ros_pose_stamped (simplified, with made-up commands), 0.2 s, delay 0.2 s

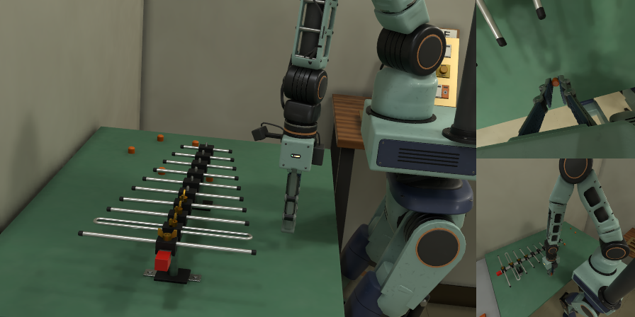R 248 201 58, 1 1 -100, -7 -100 -1, 17. Base. Camera 275 1578 658, 6 -94 -33, -99 -9 8
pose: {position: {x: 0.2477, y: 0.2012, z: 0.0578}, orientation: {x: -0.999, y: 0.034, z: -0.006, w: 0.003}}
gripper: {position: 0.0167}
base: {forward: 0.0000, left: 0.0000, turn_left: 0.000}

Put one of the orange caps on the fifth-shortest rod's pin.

pose: {position: {x: 0.3151, y: 0.1945, z: 0.1378}, orientation: {x: -0.999, y: 0.034, z: -0.003, w: -0.001}}
gripper: {position: 0.0000}
